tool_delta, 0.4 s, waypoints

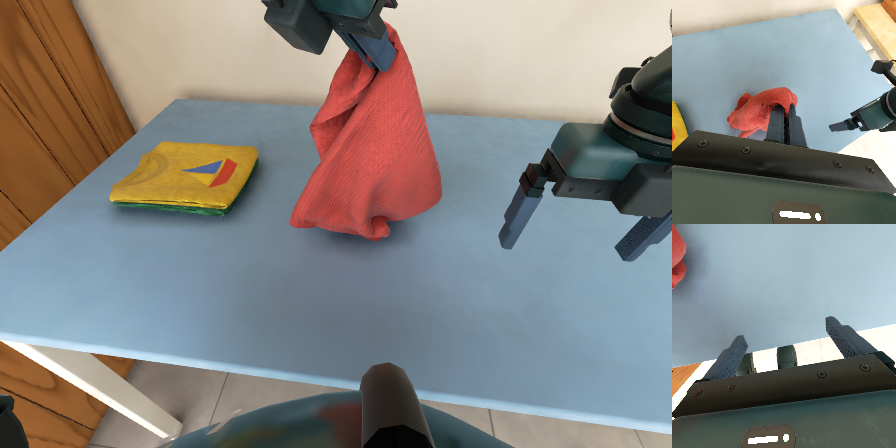R 245 248 224, 0 100 0, 99 0 -14, 110. L 39 97 325, 52 67 52, 72 -2 -69, 4. Base. Head 8 45. Camera 1177, 0 71 71, 100 0 0

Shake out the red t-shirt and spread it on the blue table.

R500500500 L562510465487523511496 B500500500
